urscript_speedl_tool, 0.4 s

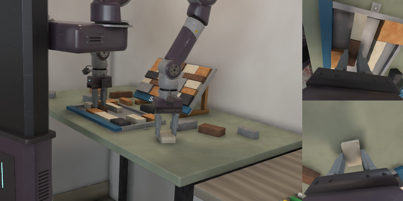R 71 385 1241, 0 100 0, -97 0 -23, 48. L -203 371 1553, 1 100 0, 77 -1 63, 28. Base. Camera 413, 1 22 98, 100 -5 0

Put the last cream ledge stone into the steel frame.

speedl(in_tool([0.000, 0.000, 0.000, 0.00, 0.00, 0.00]), a=5) # right
rq_move(160) # right
speedl(in_tool([-0.001, 0.000, 0.002, 0.00, 0.00, 0.00]), a=5) # left
rq_move(138) # left
set_base([0.000, 0.000, 0.000])
